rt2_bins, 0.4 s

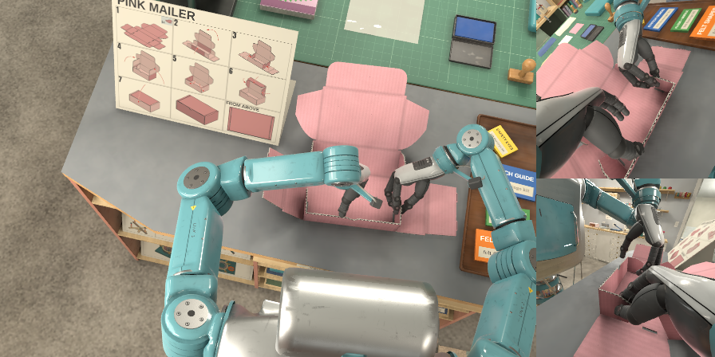R 471 -107 45, -58 8 -81, -6 99 14, 0, tips 16 38 124, 23 50 126, 4 50 125. L 444 7 84, -36 1 -93, -89 29 35, 55, tips 15 -11 124, 21 -82 125, 4 -82 125. Base. Camera -19 97 1283, 37 8 -93, 22 -97 1

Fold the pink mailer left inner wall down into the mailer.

0 128 128 128 128 128 128 254 128 128 128 128 127 127 128 128 128 123 123 128 135 153 182 111 128 129 129 128 127 129 128 128 128 128 128 128
